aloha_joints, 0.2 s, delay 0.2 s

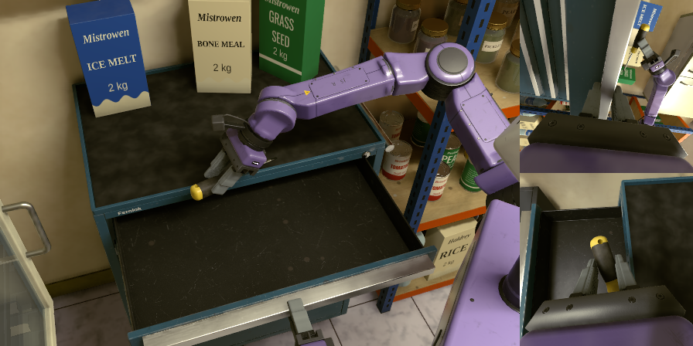R joints 123 38 59 91 102 49 -23, 634 -105 1016, 44 43 -79, 78 -62 10, 34. L joints 86 52 44 139 135 -67 53, 382 22 895, 68 -74 0, 0 0 100, 23. Torso joints 690. Camera 185 541 1866, 32 -61 -73, -88 -47 0
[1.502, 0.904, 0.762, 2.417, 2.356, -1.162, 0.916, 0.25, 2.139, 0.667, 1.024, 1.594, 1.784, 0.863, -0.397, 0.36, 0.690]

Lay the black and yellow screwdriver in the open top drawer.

[1.505, 0.910, 0.761, 2.426, 2.362, -1.164, 0.910, 0.00, 2.099, 0.578, 0.901, 1.750, 1.546, 0.626, 0.074, 0.25, 0.691]
